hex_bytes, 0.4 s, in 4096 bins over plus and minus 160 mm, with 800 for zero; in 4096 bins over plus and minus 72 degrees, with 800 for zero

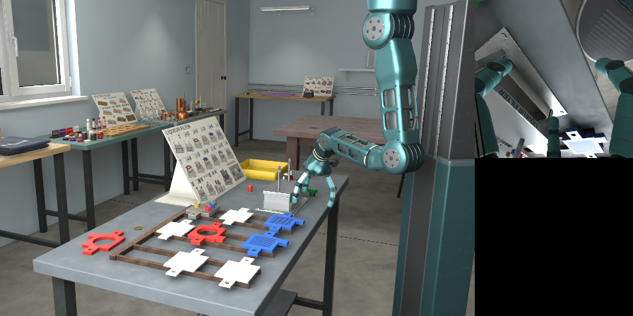R 257 473 1491, -15 99 7, 12 9 -99, 125, tips 0 -71 153, 61 35 153, -62 36 153. Base. Camera 1316, 0 22 98, 100 -1 0

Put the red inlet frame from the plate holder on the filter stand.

58BA755E77E182C7FF2388008008008008008008087F2805800800800
